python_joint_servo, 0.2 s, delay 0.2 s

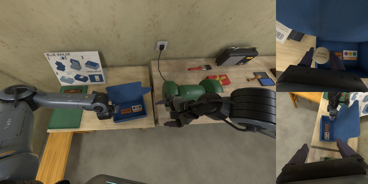R joints 94 57 -83 138 -64 12 -130, 340 -91 369, 1 52 -85, 80 51 32, 94. L joints 72 47 -106 124 -70 -51 -3, 389 221 125, 40 10 -91, 24 -97 0, 54. Torso joints 761. Base. Camera 220 10 832, 41 7 -91, 16 -99 0
right.servo_j([1.637, 0.990, -1.446, 2.408, -1.109, 0.211, -2.272])
right.gripper.move(0.094)
left.servo_j([1.255, 0.826, -1.848, 2.168, -1.228, -0.888, -0.050])
left.gripper.move(0.054)
torso.move(0.761)
base.move(0.000, 0.000, 0.000)

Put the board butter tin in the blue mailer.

right.servo_j([1.635, 0.990, -1.446, 2.409, -1.107, 0.209, -2.272])
left.servo_j([1.371, 0.543, -1.964, 2.075, -1.306, -0.805, 0.224])
left.gripper.move(0.040)
